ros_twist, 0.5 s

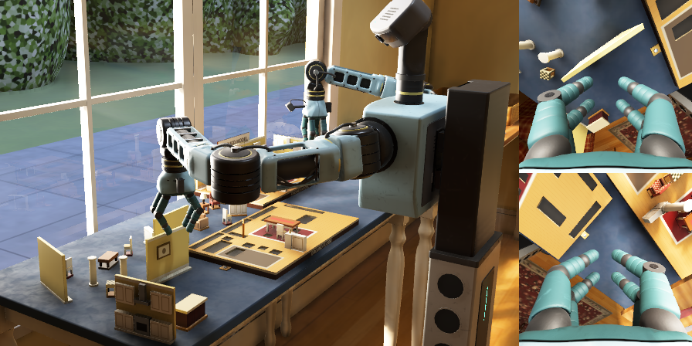R 482 -358 201, 0 0 -100, 73 -69 0, 16, tips 19 -17 131, 19 16 131, -19 16 131, -19 -17 131. L 468 329 132, -1 -1 -100, -60 -80 1, 33, tips 19 25 131, 19 -24 131, -19 -24 131, -19 24 131. Base. Camera -484 1483 671, 51 -81 -27, -84 -54 1

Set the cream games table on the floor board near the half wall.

right_twist: {linear: {x: 0.000, y: 0.001, z: 0.000}, angular: {x: 0.00, y: 0.00, z: 0.00}}
right_gripper: {position: 0.017}
right_thumb: {thumb_x: 0.000, thumb_y: 0.000, thumb_z: 0.000}
right_index: {index_x: 0.000, index_y: 0.000, index_z: 0.000}
right_middle: {middle_x: 0.000, middle_y: 0.000, middle_z: 0.000}
right_ring: {ring_x: 0.000, ring_y: 0.000, ring_z: 0.000}
left_twist: {linear: {x: 0.104, y: 0.220, z: -0.048}, angular: {x: -0.01, y: 0.01, z: -0.45}}
left_gripper: {position: 0.033}
left_thumb: {thumb_x: 0.000, thumb_y: 0.000, thumb_z: 0.000}
left_index: {index_x: 0.000, index_y: 0.000, index_z: 0.000}
left_middle: {middle_x: 0.000, middle_y: 0.000, middle_z: 0.000}
left_ring: {ring_x: 0.000, ring_y: 0.000, ring_z: 0.000}
cmd_vel: {linear: {x: 0.000, y: 0.000}, angular: {z: 0.000}}
